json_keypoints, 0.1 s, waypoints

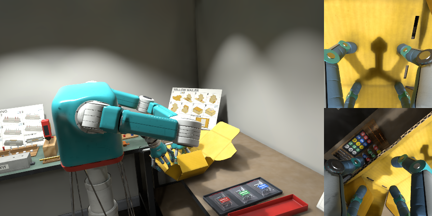R 321 -92 884, 35 6 -93, 92 17 36, 60, tips 0 -37 123, 36 0 123, 0 37 123, -37 0 123. L 432 20 835, 0 -1 -100, -77 64 0, 85, tips 0 47 123, 50 0 123, 0 -51 123, -51 0 123. Base. Camera 27 -1158 1461, 26 93 -26, 95 -29 -8
{"right": {"points": [278.6, -99.3, 996.2, 284.0, -98.4, 869.8, 357.9, -84.9, 898.7], "thumb": [0.0, -36.9, 123.3], "index": [36.0, 0.0, 123.4], "middle": [0.0, 36.9, 123.1], "ring": [-36.7, 0.0, 123.4]}, "left": {"points": [431.8, 20.8, 954.6, 391.8, 53.9, 834.4, 472.3, -13.5, 834.9], "thumb": [0.0, 46.9, 123.2], "index": [50.3, 0.0, 122.9], "middle": [0.0, -51.5, 122.8], "ring": [-51.3, 0.0, 122.6]}, "base": [0.0, 0.0, 0.000]}

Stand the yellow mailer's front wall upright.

{"right": {"points": [282.9, -98.8, 995.0, 286.5, -98.6, 868.5, 360.7, -84.6, 896.2], "thumb": [0.0, -36.2, 123.2], "index": [36.3, 0.0, 123.5], "middle": [0.0, 36.3, 123.4], "ring": [-37.0, 0.0, 123.4]}, "left": {"points": [431.6, 22.6, 945.4, 392.6, 54.8, 825.5, 469.7, -9.7, 825.2], "thumb": [0.0, 47.4, 123.6], "index": [51.8, 0.0, 123.9], "middle": [0.0, -46.0, 122.9], "ring": [-51.8, 0.0, 123.8]}, "base": [0.0, 0.1, -0.001]}
